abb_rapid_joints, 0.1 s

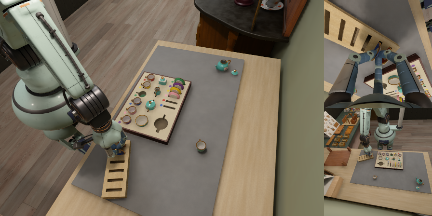R joints 21 23 125 2 24 -135, 354 -151 65, 1 -4 -100, -38 92 -4, 2, tips 0 -10 146, 6 5 145, -7 5 145. Torso joints 280. Base. Camera 660 -344 682, -28 53 -80, 93 36 -8
MoveAbsJ [20.9,22.7,124.8,2.4,24.2,-135.5], vmax, fine, tool0;
g_MoveTo 1.6;
Set_thumb [0.0,-9.9,146.4];
Set_index [6.3,5.1,145.1];
Set_middle [-6.5,5.2,144.7];
Set_torso [280.4];
Set_base [0.0,0.0,0.0];

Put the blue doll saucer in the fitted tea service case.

MoveAbsJ [21.0,20.6,124.8,2.3,26.4,-135.3], vmax, fine, tool0;
g_MoveTo 0.0;
Set_thumb [0.0,1.1,140.8];
Set_index [-2.1,-2.9,139.1];
Set_middle [1.5,-1.4,139.2];
